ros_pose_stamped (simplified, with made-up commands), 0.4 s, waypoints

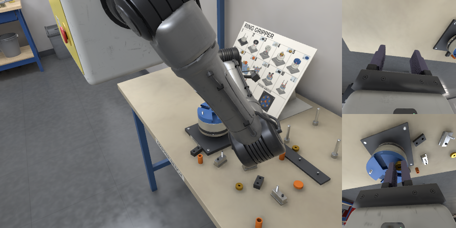R 344 -14 146, 0 0 -100, -13 -99 0, 14. L 350 358 229, 0 0 -100, -6 -100 0, 60. Base. Camera -140 -662 698, 32 75 -58, 88 -46 -11
right_pose: {position: {x: 0.3440, y: -0.0136, z: 0.1457}, orientation: {x: 0.998, y: -0.065, z: 0.001, w: 0.001}}
right_gripper: {position: 0.0136}
left_pose: {position: {x: 0.3505, y: 0.3581, z: 0.2293}, orientation: {x: -1.000, y: 0.028, z: -0.002, w: 0.000}}
left_gripper: {position: 0.0604}
base: {forward: 0.0000, left: 0.0000, turn_left: 0.000}

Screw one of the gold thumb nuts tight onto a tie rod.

right_pose: {position: {x: 0.3418, y: -0.0158, z: 0.1348}, orientation: {x: 0.998, y: -0.061, z: -0.003, w: 0.005}}
left_pose: {position: {x: 0.3504, y: 0.3581, z: 0.2292}, orientation: {x: -1.000, y: 0.028, z: -0.002, w: 0.000}}
base: {forward: 0.0000, left: -0.0001, turn_left: 0.000}
